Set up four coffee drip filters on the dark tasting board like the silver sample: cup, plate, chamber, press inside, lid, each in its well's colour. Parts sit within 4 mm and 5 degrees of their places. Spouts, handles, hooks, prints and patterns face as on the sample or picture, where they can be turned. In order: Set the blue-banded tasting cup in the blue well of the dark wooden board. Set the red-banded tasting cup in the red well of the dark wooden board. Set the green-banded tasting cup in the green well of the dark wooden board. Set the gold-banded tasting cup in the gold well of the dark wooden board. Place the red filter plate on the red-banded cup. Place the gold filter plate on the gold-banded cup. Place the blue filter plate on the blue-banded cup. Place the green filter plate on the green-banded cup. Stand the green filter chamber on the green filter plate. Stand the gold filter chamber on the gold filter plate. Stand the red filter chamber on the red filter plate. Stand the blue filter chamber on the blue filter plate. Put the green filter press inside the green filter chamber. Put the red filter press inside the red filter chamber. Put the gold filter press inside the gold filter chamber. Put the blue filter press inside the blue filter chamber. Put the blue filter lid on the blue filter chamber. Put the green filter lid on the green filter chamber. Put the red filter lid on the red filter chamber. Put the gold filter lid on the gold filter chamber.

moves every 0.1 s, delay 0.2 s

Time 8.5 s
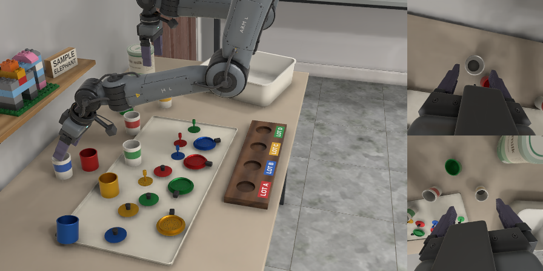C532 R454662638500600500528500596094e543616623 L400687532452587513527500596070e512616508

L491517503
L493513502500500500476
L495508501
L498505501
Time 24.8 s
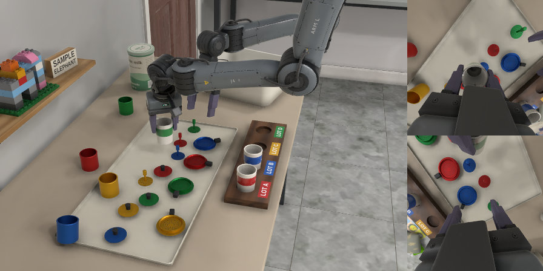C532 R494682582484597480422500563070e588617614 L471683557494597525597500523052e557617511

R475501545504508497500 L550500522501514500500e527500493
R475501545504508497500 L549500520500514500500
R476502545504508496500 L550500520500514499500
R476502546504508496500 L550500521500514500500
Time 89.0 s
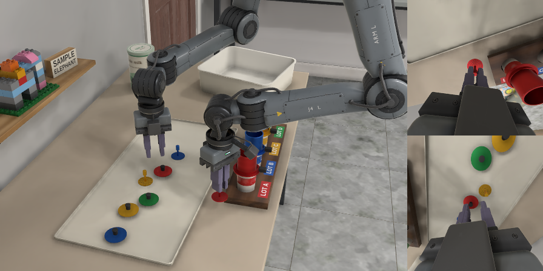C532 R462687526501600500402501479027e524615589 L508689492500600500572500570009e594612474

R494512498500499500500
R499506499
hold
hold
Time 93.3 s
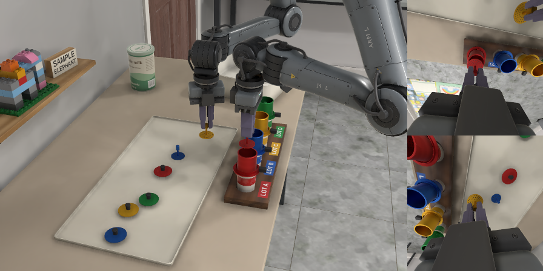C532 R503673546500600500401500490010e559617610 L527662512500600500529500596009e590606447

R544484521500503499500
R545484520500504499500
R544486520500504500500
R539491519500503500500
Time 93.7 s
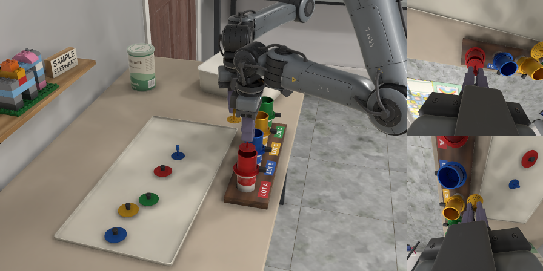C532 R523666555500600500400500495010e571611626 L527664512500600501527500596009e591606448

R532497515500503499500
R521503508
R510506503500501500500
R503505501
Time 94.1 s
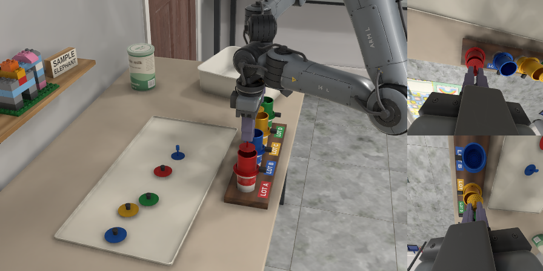C532 R539663562500600500400500500010e570604644 L527664512500600500527500596009e591606448

L500500500
hold
hold
R500500500
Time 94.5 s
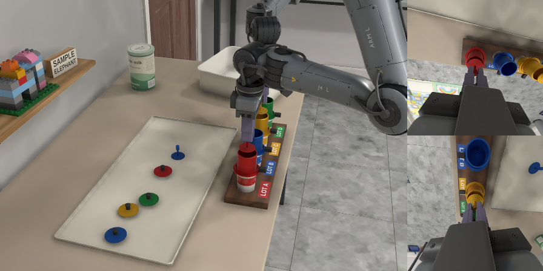C532 R540664563500600500400500501010e567603647 L527665512500600500527500596009e591606448

hold
hold
R499507500 L500506500
R499513500 L500513500
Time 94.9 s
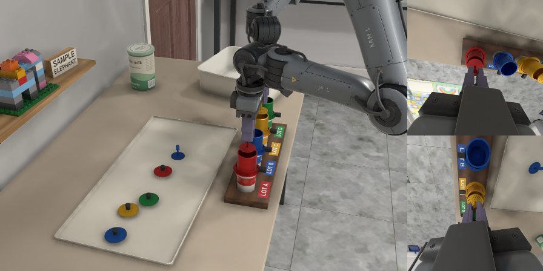C532 R540664563500600500400500501010e567603647 L527665512500600500527500596009e591606448

R499517501 L500517500
R500519500 L500519500
R501520499 L500520500
R500519499 L500519500
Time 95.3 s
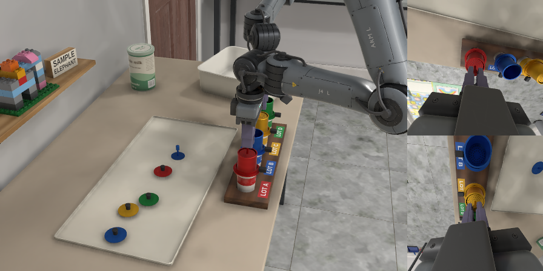C532 R540669563500600500400500501010e562604648 L527669512500600500527500596009e592607449

R500516500 L500515500
R500512500 L500512500
R500508500 L500508500
R500505500500500500510 L500505500500500500510
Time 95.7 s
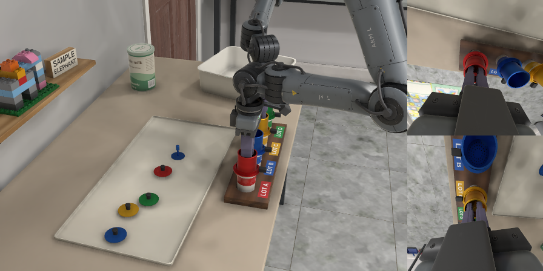C532 R540678563500600500400500501010e553605648 L527678512500600500527500596009e593607452

R500502500500500500506 L500502500500500500506
hold
hold
hold
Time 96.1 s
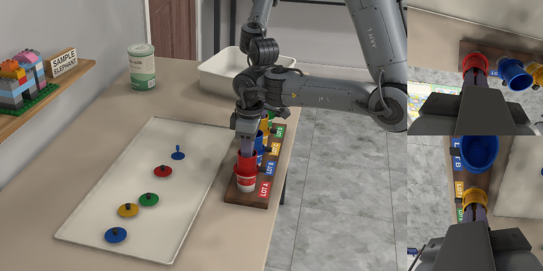C532 R540680563500600500400500501010e550605648 L527680512500600500527500596009e593607453

hold
hold
hold
hold
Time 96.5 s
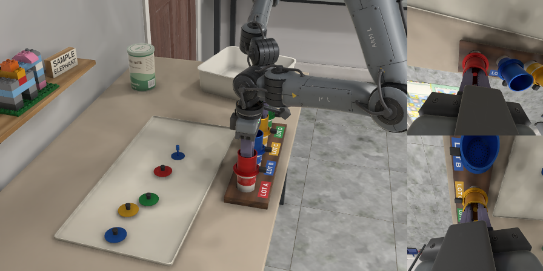C532 R540680563500600500400500501016e550605648 L527680512500600500527500596015e593607453

hold
R500494500 L500493500
R500488500 L500485500500500500507
R501484500 L500477500
R498482499500500500503 L500473500500500500515
R487482498500501500503 L500478500
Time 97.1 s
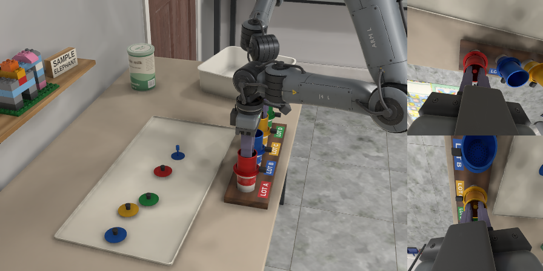C532 R540677563500600500400500501016e553605648 L527676512500600500527500596015e593607451

R475486497500503500506 L500487499
R465498497500504500500 L500494500
R458508496500505500510
R454514496501505501500
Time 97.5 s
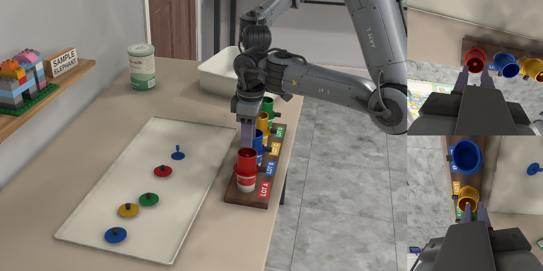C532 R533670562501600500400501504019e568605643 L527667512500600501527499596030e591606448

R455516495501505501508
R455517496500505501500
R456517496500506500500
R456516496500506500500
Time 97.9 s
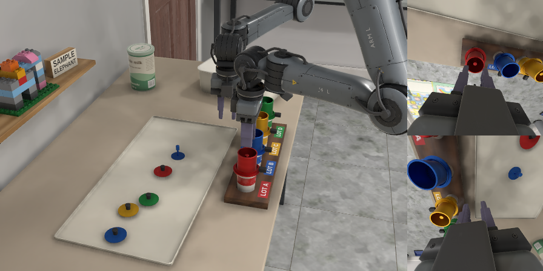C532 R513677560500600500401500512027e571611628 L527667512500600500527500596030e591606448

R456516495500505501500
R457517496500505501500
R458518497500505500500
R464518496500504500500
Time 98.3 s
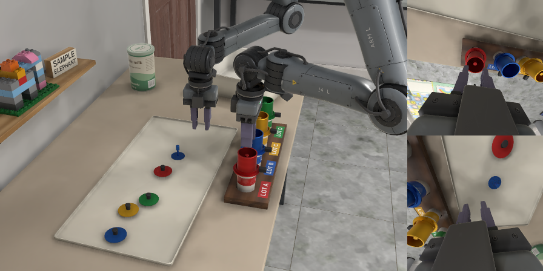C532 R494684558500600500402500520027e561616616 L527667512500600500527500596030e591606448

R472516497500504501500
R483513498
R493510500
R498505500500501500500
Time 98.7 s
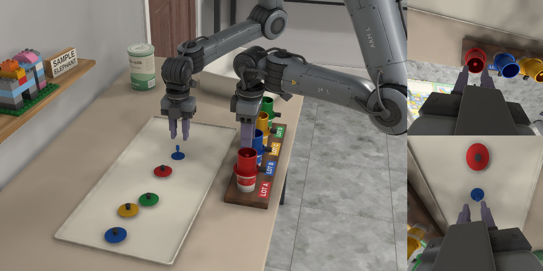C532 R479692556500600500404500526027e548618610 L527667512500600500527500596030e591606448

hold
hold
hold
hold
R500504500
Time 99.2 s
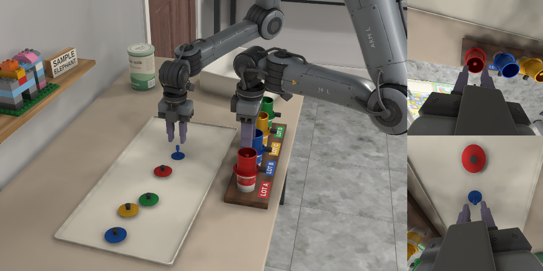C532 R478694556500600500404500527027e545618610 L527667512500600500527500596030e591606448

R500508499
R500510499
R499510499
R500509500
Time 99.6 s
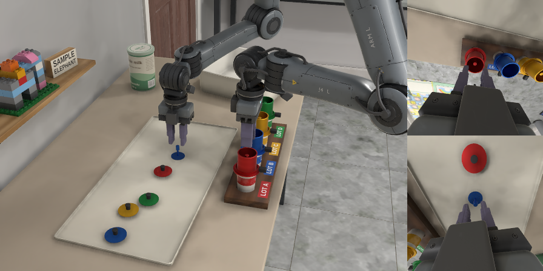C532 R478696556500600500404500527027e545618610 L527667512500600500527500596030e591606448

R500507500500500500480
R500505501
R500503500
R500502500
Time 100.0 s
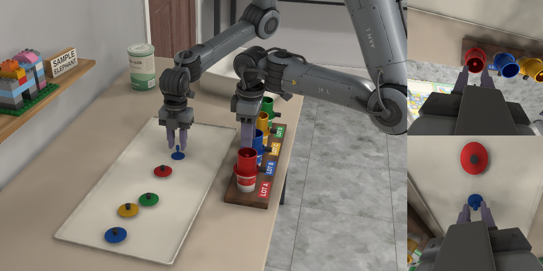C532 R478700556500600500404500527027e542618611 L527667512500600500527500596030e591606448

hold
hold
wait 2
R500493500 L494502496
R502484499 L486505492
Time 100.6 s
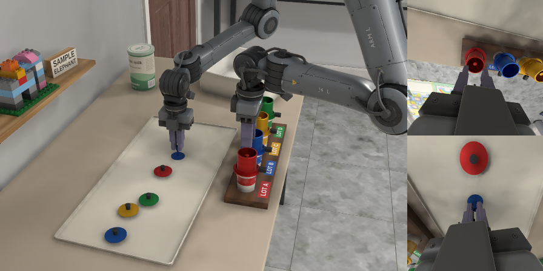C532 R478700556500600500404500527010e542618611 L527667512500600500527500596030e591606448

R508476497 L477508489
R517470495 L469509485
R526469492 L463511480
R533470488 L459513478
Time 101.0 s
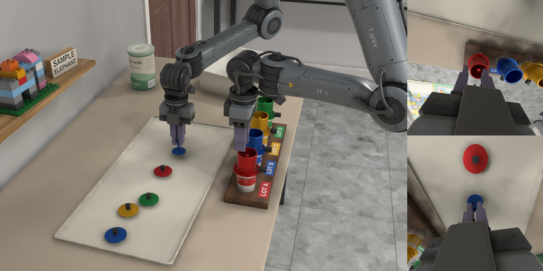C532 R479694555500600500404500527010e546618610 L521669509500600501527499596030e593608455

R537473487 L458513478
R539475487 L457513477
R540476486 L457513477
R541477486 L458513478
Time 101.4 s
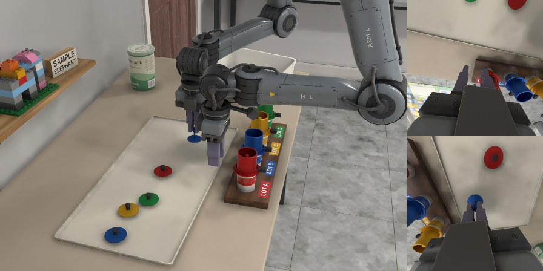C532 R493681551500600500404500527010e557617612 L504675500500600501527499596030e589613471

R540477486 L458513478
R540478486 L457513477
R540479486e506497506 L457513477
R540481486e504498505 L458512478
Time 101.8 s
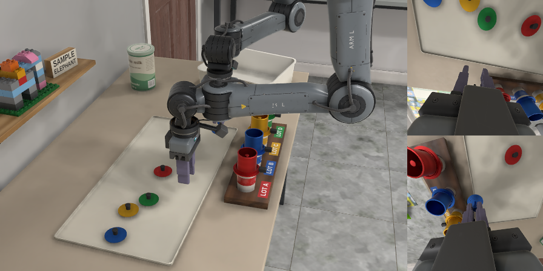C532 R511670545500600500404500527010e563616617 L485681490500600501527499596030e575618480

R537489487e499500505 L458512478
R530498490e495501504 L458513478
R517504494e495500503 L458513478
R507508497e496500502 L459514478
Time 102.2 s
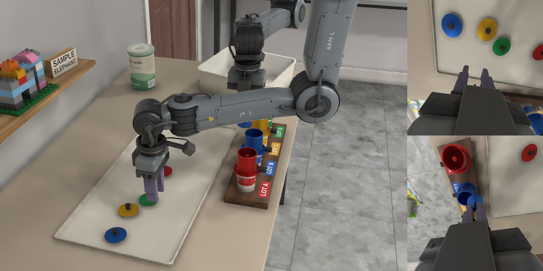C532 R529662539500600500404500527010e564615620 L466687480500600501527499596030e556618481

R502506499e498500501 L465514481
L473514485
L484512491
L493509495
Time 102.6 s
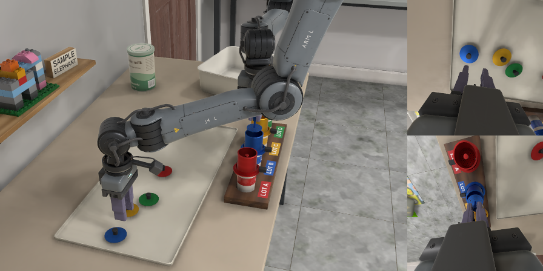C532 R534664537500600500404500527010e561615621 L449693470500600501527499596030e536615479

L498505498
L500502500
hold
R500500500
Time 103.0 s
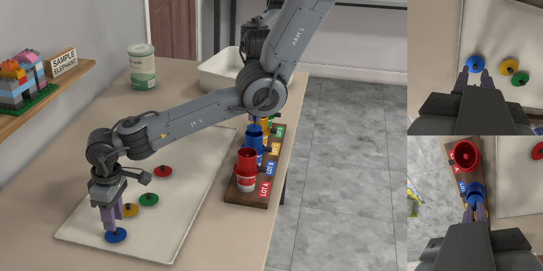C532 R534664537500600500404500527010e562615621 L444697467500600501527499596030e529612477

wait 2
R500506500 L500503500
R500513499 L500506500
R499517499 L500508500
R500519499 L500508500
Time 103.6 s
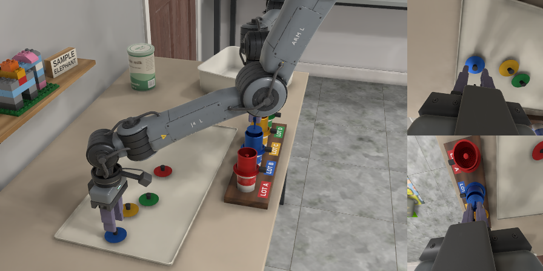C532 R534666537500600500404500527010e561615622 L444698468500600501527500596030e529612477

R500520499 L500508500
R500519500 L501509500
R500516500 L501508500
R500512500 L500505500500500500478
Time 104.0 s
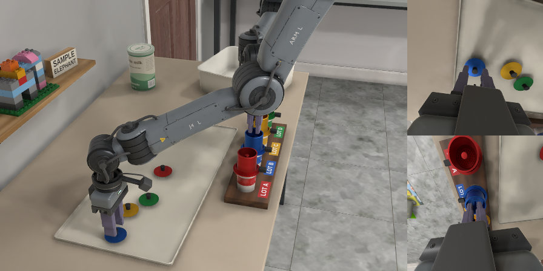C532 R534675537500600500404500527010e556616622 L444702468500600500527500596030e527611477

R500508500 L500504500
R500505500500500500510 L499504500
R500502500500500500506
hold
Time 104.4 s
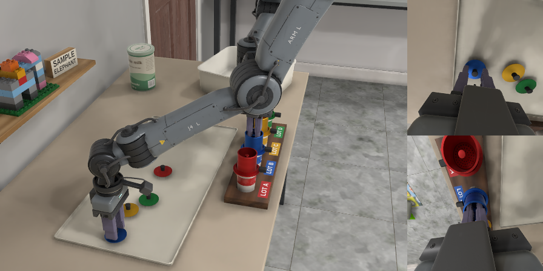C532 R533680537500600500404500527010e553616623 L444705468500600500527500596030e526611477

hold
hold
hold
L500500500500500500495
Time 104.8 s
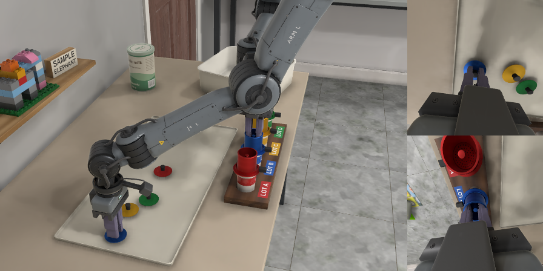C532 R533680537500600500404500527016e552616623 L444705468500600500527500596013e525610477

L500500500500500500504
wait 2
R501494500 L500496500
R501488500 L500491500
R500484500 L501486500
R497482499500500500503 L500483500
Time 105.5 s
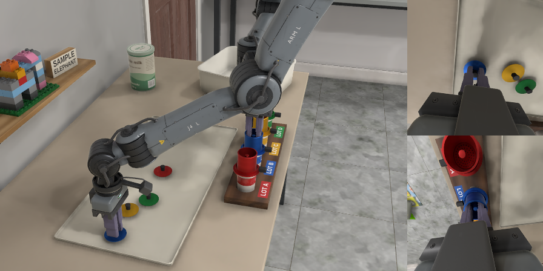C532 R534678537500600500404500527016e553616623 L444704468500600501527500596013e526611477

R488483494498501501500 L500486500
R476486489497502501508 L500492500
R464496484496503501500 L499496500
R459508481495504502506
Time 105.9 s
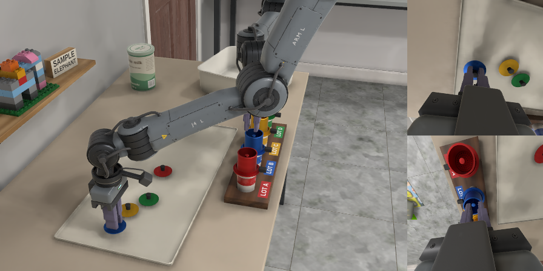C532 R532672536500600499404500528016e557616621 L444698468500600500527500596013e529612477

R456514480494505503500
R455516481494505502500
R456516481494505502500
R457516481494504503500
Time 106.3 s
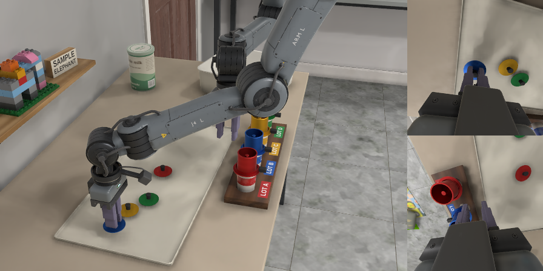C532 R512674527497600491406500534030e553618613 L444697468500600500527500596013e529612477

R457517481494504503500
R456516481494505503500 L500500500
R457516481495505503500
R457516481495505503500
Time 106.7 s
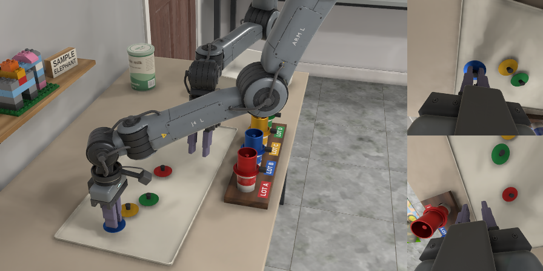C532 R492682518493598482409500541030e543619605 L444697468500600500527500596013e529612477

R457517481494504503500e469494484
R458517482494504503500
R464516484495504503500
R473515487496503502500
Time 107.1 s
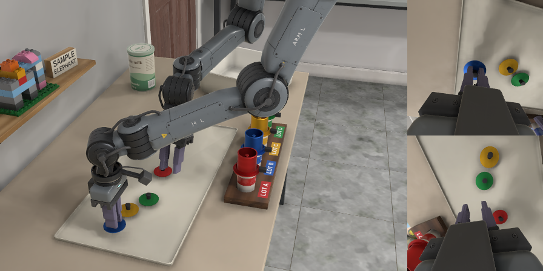C532 R473689509487596475412500547030e530617597 L444697468500600500527500596013e529612477

R484513491498502502500
R491509495499502502500
R497505499
hold
